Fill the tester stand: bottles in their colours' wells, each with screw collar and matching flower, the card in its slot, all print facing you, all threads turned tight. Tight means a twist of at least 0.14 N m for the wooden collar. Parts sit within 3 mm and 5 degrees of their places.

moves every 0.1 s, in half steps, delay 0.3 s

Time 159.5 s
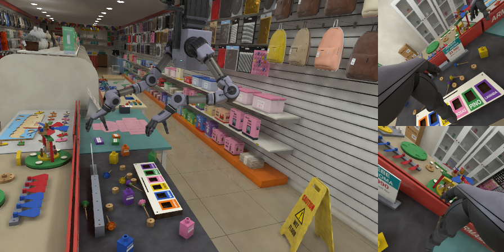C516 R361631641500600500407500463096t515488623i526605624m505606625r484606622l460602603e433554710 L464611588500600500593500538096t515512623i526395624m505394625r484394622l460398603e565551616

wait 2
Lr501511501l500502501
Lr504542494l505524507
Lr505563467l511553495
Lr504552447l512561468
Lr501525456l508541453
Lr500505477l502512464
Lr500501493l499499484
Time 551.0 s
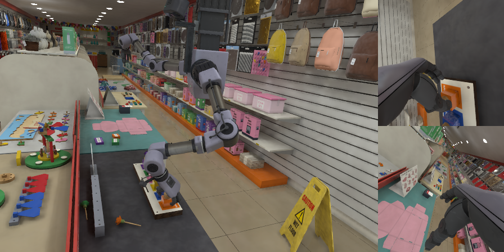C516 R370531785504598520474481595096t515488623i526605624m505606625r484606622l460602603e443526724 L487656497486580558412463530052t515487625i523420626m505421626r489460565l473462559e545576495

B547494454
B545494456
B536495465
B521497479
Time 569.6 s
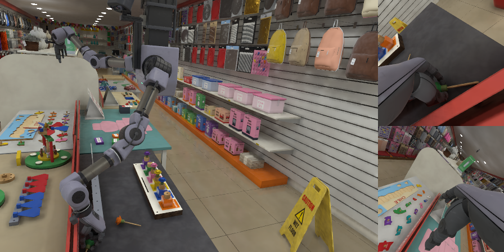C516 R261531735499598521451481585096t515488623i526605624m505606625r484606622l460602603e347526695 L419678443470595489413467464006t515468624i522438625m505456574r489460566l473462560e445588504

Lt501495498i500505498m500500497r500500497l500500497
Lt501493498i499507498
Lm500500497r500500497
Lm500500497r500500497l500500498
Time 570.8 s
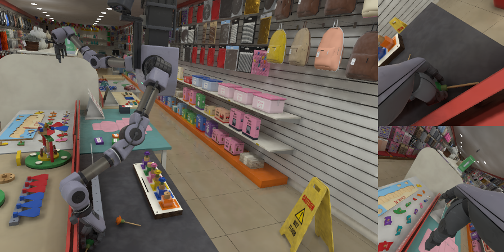C516 R261531735499598521451481585096t515488623i526605624m505606625r484606622l460602603e347526695 L419678443470595489413467464003t514466624i522441626m505456567r488459560l473462554e446588504

L513408489493514494500
L520404485490524491500
L531416477483536485500
L538438472474550479500
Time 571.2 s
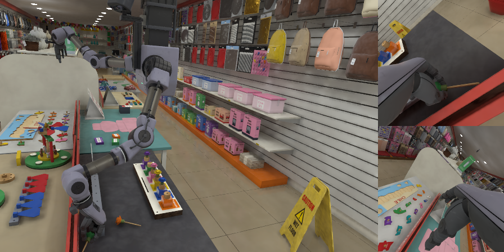C516 R261531735499598521451481585096t515488623i526605624m505606625r484606622l460602603e347526695 L420667442470595487411468468003t514466624i522441626m505456566r488459559l473461554e457590504

L542464473468562471500
L541484477465570466500
L534496488466568465500
L524498496470556470500
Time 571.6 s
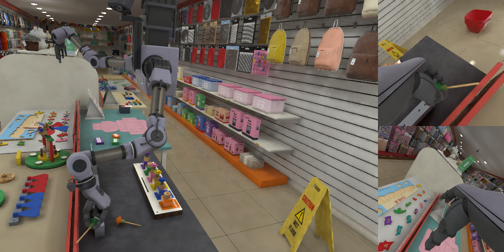C516 R261531734499598521451481585096t515488623i526605624m505606625r484606622l460602603e347526695 L426649437476595482403475496003t514466624i522441626m505456566r488459559l473461554e471590502

L514500501479540476500
L506500501487524486500
L502502500
hold
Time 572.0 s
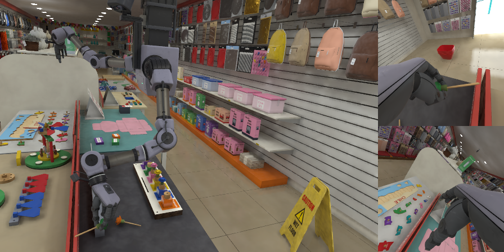C516 R261531735499598521451481585096t515488623i526605624m505606625r484606622l460602603e347526695 L434647434487594468410503544003t514466624i522441626m505456566r488459559l473461554e481594511

hold
hold
B498499497
B491497490
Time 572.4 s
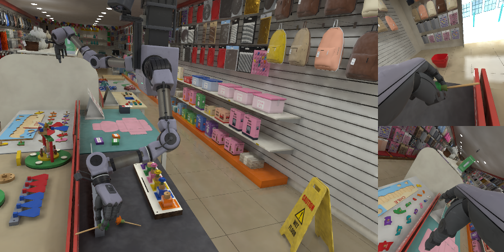C516 R261531735499598521451481585096t515488623i526605624m505606625r484606622l460602603e347526695 L435647434489593464416511553003t514466624i522441626m505456566r488459559l473461554e484594513

B482493480
B473489469
B465486458
B457484449
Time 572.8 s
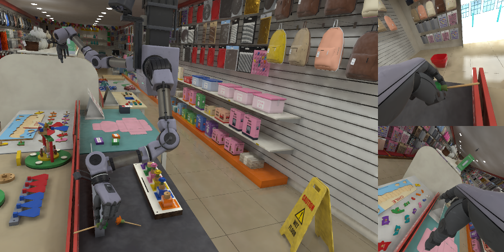C516 R265531740499598521452481586096t515488623i526605624m505606625r484606622l460602603e349526697 L433647435488592464417511554003t514466624i522441626m505456566r488459559l473461554e484594514

B451482442
B445480436
B441479431
B438478427
